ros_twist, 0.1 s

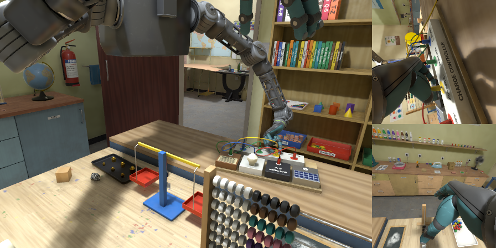R 616 -205 565, 10 44 -89, 98 -19 1, 96, tips 15 -12 123, 21 106 124, 4 106 125, -13 107 122. L 355 449 66, 67 -46 -58, 58 81 2, 12, tips 15 -28 124, 15 -66 126, 7 -44 67, -10 -40 61. Base. Camera 801 -549 539, -69 64 -33, 68 74 2

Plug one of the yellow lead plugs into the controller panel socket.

right_twist: {linear: {x: 0.000, y: 0.000, z: 0.000}, angular: {x: 0.00, y: 0.00, z: 0.00}}
right_gripper: {position: 0.096}
right_thumb: {thumb_x: 0.000, thumb_y: 0.000, thumb_z: 0.000}
right_index: {index_x: 0.000, index_y: 0.000, index_z: 0.000}
right_middle: {middle_x: 0.000, middle_y: 0.000, middle_z: 0.000}
right_ring: {ring_x: 0.000, ring_y: 0.000, ring_z: 0.000}
left_twist: {linear: {x: 0.000, y: -0.001, z: 0.019}, angular: {x: 0.00, y: 0.00, z: 0.00}}
left_gripper: {position: 0.011}
left_thumb: {thumb_x: 0.000, thumb_y: 0.000, thumb_z: 0.000}
left_index: {index_x: 0.000, index_y: 0.000, index_z: 0.000}
left_middle: {middle_x: 0.000, middle_y: -0.005, middle_z: 0.015}
left_ring: {ring_x: 0.000, ring_y: 0.000, ring_z: 0.000}
cmd_vel: {linear: {x: 0.000, y: 0.000}, angular: {z: 0.00}}
